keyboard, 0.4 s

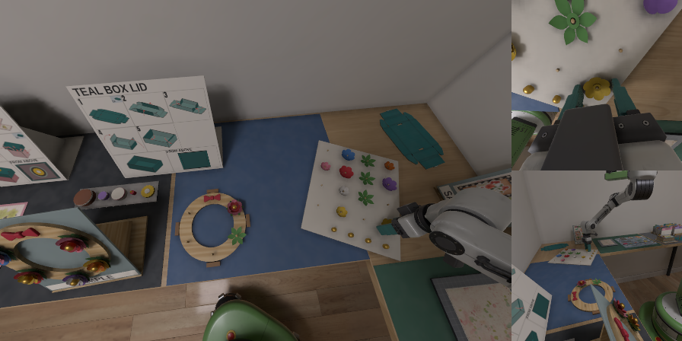R 419 552 59, 0 100 0, 93 0 36, 55. Base. Head 29 66. Camera 574, 0 91 41, 100 0 0

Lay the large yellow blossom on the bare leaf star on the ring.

> r1 x7
